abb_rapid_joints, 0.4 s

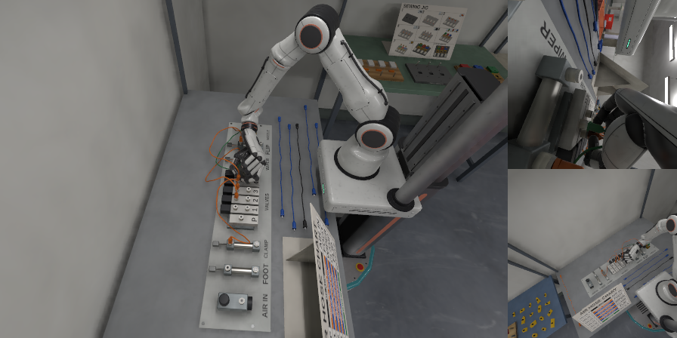R joints 26 43 115 -95 -95 -21, 503 54 70, 54 68 -50, -77 64 4, 0, tips 20 53 155, 26 80 158, 9 64 89, -14 61 79, -31 60 72. Torso joints 558. Base. Camera 460 617 903, -2 -60 -80, -100 -5 6
MoveAbsJ [25.6,43.1,114.9,-94.6,-95.3,-20.7], vmax, fine, tool0;
g_MoveTo 0.0;
Set_thumb [20.2,53.2,154.5];
Set_index [25.6,80.1,158.3];
Set_middle [9.0,64.0,89.5];
Set_ring [-14.0,61.3,79.3];
Set_little [-31.2,59.8,72.3];
Set_torso [558.1];
Set_base [0.0,0.0,0.0];

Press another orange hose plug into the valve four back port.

MoveAbsJ [26.4,41.7,115.6,-94.8,-96.3,-20.0], vmax, fine, tool0;
g_MoveTo 7.5;
Set_thumb [24.8,44.6,154.7];
Set_index [24.8,88.4,156.2];
Set_middle [9.1,61.7,104.9];
Set_ring [-14.1,58.3,88.3];
Set_little [-29.9,55.8,83.0];
Set_base [0.0,-0.1,0.0];
